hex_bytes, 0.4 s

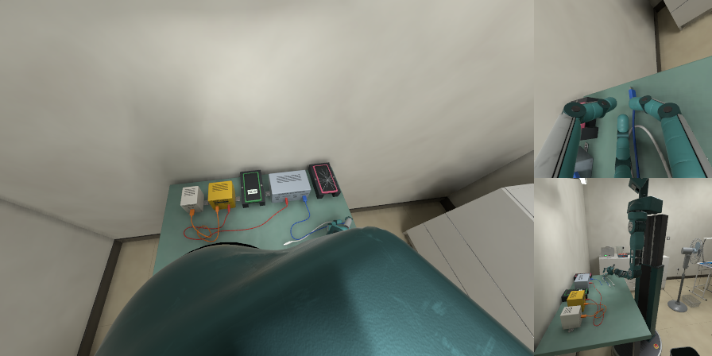R 332 743 253, 52 50 69, -30 86 -40, 22, tips 0 -20 152, 16 10 152, -17 10 153. Base. Head -38 57. Camera 783, 0 84 54, 100 0 0

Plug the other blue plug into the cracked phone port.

8558309307D48E787DD93800800800800800800800800800800800800800800
